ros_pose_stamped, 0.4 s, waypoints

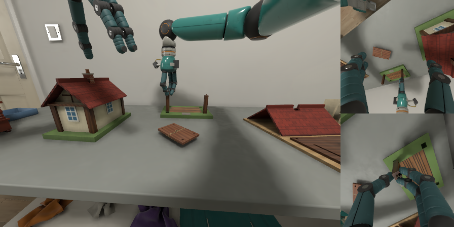R 533 -441 116, 4 -4 -100, 23 -97 5, 5, tips 0 -14 146, 12 12 147, -12 4 145. L 441 -160 238, 4 -25 -97, 99 17 0, 126, tips 0 75 145, 12 -74 147, -12 -74 147. Base. Head -46 18. Camera 159 -67 183, 66 -68 -31, -72 -70 0
right_pose: {position: {x: 0.5330, y: -0.4412, z: 0.1156}, orientation: {x: 0.993, y: 0.116, z: 0.017, w: 0.022}}
right_gripper: {position: 0.0053}
right_thumb: {thumb_x: 0.0000, thumb_y: -0.0144, thumb_z: 0.1457}
right_index: {index_x: 0.0115, index_y: 0.0116, index_z: 0.1470}
right_middle: {middle_x: -0.0115, middle_y: 0.0044, middle_z: 0.1453}
left_pose: {position: {x: 0.4408, y: -0.1598, z: 0.2382}, orientation: {x: 0.640, y: 0.757, z: -0.081, w: 0.099}}
left_gripper: {position: 0.1261}
left_thumb: {thumb_x: 0.0000, thumb_y: 0.0751, thumb_z: 0.1454}
left_index: {index_x: 0.0115, index_y: -0.0740, index_z: 0.1466}
left_middle: {middle_x: -0.0115, middle_y: -0.0740, middle_z: 0.1466}
base: {forward: 0.0000, left: 0.0000, turn_left: 0.000}
head: {pan: -0.800, tilt: 0.314}

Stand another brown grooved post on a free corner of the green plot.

right_pose: {position: {x: 0.5348, y: -0.4400, z: 0.1148}, orientation: {x: 0.993, y: 0.116, z: 0.006, w: 0.014}}
right_gripper: {position: 0.0000}
right_thumb: {thumb_x: 0.0000, thumb_y: -0.0092, thumb_z: 0.1434}
right_index: {index_x: 0.0115, index_y: 0.0036, index_z: 0.1437}
right_middle: {middle_x: -0.0115, middle_y: 0.0041, middle_z: 0.1452}
left_pose: {position: {x: 0.4408, y: -0.1597, z: 0.2385}, orientation: {x: 0.640, y: 0.757, z: -0.081, w: 0.099}}
base: {forward: -0.0002, left: -0.0001, turn_left: 0.000}
